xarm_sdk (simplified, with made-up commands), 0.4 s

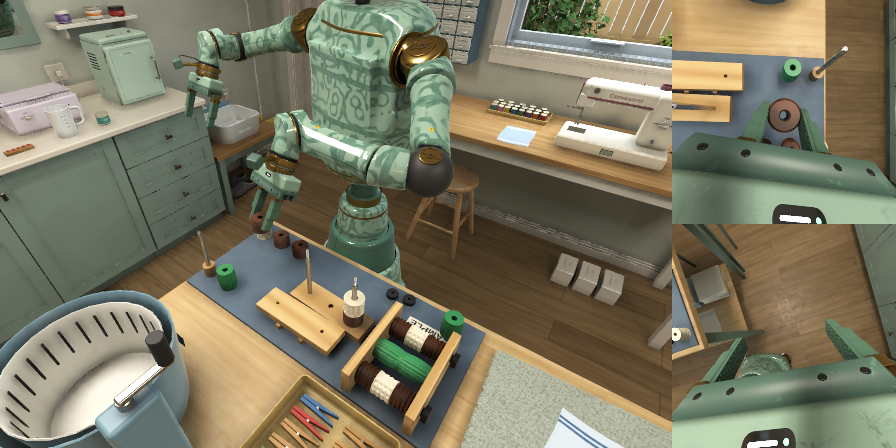R 434 -270 220, 43 8 -90, 19 -98 0, 110. L 481 207 152, 50 6 -86, 10 -99 -1, 40. Base. Camera 728 828 650, -46 -64 -62, -81 59 0
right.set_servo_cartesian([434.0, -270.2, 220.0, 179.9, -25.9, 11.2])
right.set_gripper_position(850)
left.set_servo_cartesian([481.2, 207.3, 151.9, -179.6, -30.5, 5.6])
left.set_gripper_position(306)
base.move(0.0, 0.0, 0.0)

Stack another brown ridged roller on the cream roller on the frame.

right.set_servo_cartesian([433.9, -270.2, 220.0, 179.8, -25.9, 11.2])
left.set_servo_cartesian([445.6, 296.5, 181.7, -179.4, -30.4, 5.6])
left.set_gripper_position(0)
base.move(-0.1, 0.1, 0.0)
